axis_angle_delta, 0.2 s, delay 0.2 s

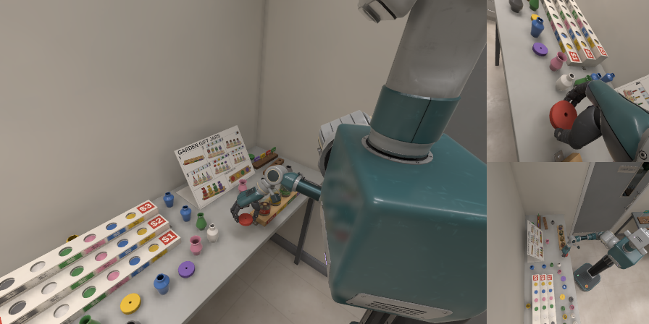R 294 -367 107, 0 1 -100, 97 26 0, 48, tips 16 16 124, 23 80 125, 5 79 125, -10 43 56, -22 42 51. Base. Camera 195 294 780, 15 -84 -53, -98 -19 3

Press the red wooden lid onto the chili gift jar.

position: -2.7 -5.6 1.7; rotation: -0.10 0.03 0.99 2.1; gripper: 3.3; thumb: 0.3 4.5 -1.7; index: -0.2 -2.6 -0.6; middle: 0.0 -2.3 -0.8; ring: 0.0 0.0 0.0; little: 0.1 0.0 0.0
base: 0.0 0.0 0.0
